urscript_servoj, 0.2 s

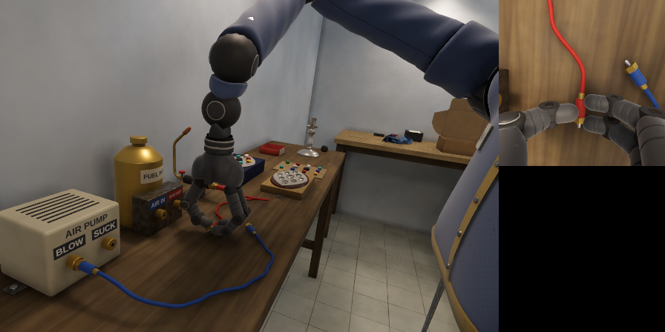R joints 119 13 -124 121 -54 11 6, 598 14 815, 0 -1 -100, -99 -11 0, 5, tips 0 -16 158, 15 12 160, -15 12 159. Torso joints 561. Base. Camera 314 532 1136, 37 -89 -28, -91 -41 9
servoj([2.0758, 0.2349, -2.1716, 2.1118, -0.9447, 0.1965, 0.1075])
rq_move(246)
set_thumb([0.000, -0.016, 0.158])
set_index([0.015, 0.012, 0.160])
set_middle([-0.015, 0.012, 0.159])
set_torso([0.561])
set_base([0.000, 0.000, 0.0000])

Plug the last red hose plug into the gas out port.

servoj([2.0713, 0.2272, -2.1868, 2.1189, -0.9277, 0.1800, -0.0060])
rq_move(255)
set_thumb([0.000, 0.005, 0.144])
set_index([0.015, -0.005, 0.149])
set_middle([-0.015, -0.005, 0.148])
set_torso([0.560])
set_base([0.000, 0.000, 0.0001])
